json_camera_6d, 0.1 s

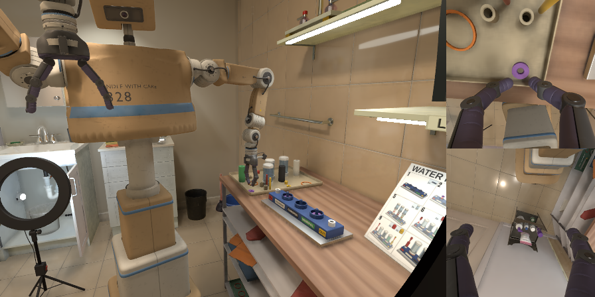R -332 -97 531, 2 98 22, 86 -13 50, 126, tips 0 -74 146, 0 74 147. L 139 169 1199, 2 98 21, 42 18 -89, 20, tips 0 19 146, 0 -18 147. Base. Camera 1286, -2 -98 -22
{"right": {"position": [-0.332, -0.097, 0.531], "rotation": [-0.515, -0.178, 0.838, 0.857, -0.130, 0.499], "gripper": 0.126, "thumb": [0.000, -0.074, 0.146], "index": [0.000, 0.074, 0.147]}, "left": {"position": [0.139, 0.169, 1.199], "rotation": [0.910, -0.107, 0.402, 0.415, 0.185, -0.891], "gripper": 0.020, "thumb": [0.000, 0.019, 0.146], "index": [0.000, -0.018, 0.147]}, "base": [0.000, 0.000, 0.000]}

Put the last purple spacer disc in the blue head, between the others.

{"right": {"position": [-0.332, -0.097, 0.531], "rotation": [-0.515, -0.177, 0.838, 0.857, -0.131, 0.499], "gripper": 0.126, "thumb": [0.000, -0.074, 0.146], "index": [0.000, 0.074, 0.147]}, "left": {"position": [0.138, 0.171, 1.200], "rotation": [0.911, -0.107, 0.397, 0.411, 0.184, -0.893], "gripper": 0.021, "thumb": [0.000, 0.018, 0.146], "index": [0.000, -0.018, 0.147]}, "base": [0.000, 0.000, 0.000]}
